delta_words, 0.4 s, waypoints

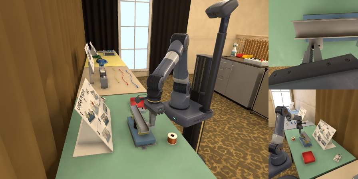R 101 465 689, -1 100 0, -47 0 88, 8. Base. Camera 586, 1 38 93, 100 -2 0

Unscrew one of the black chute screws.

R right 1 away 1 ccw 16 close 8 B500500500
